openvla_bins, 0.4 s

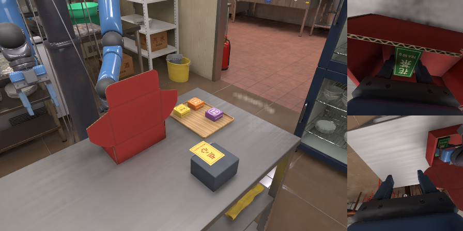R -411 -27 734, 29 92 27, 77 -39 50, 65. L -196 103 919, 20 90 39, 77 -39 51, 54. Base. Camera 635, -3 -82 -58

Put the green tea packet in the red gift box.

128 128 128 128 128 128 176 128 128 128 128 128 128 185 128 128 128
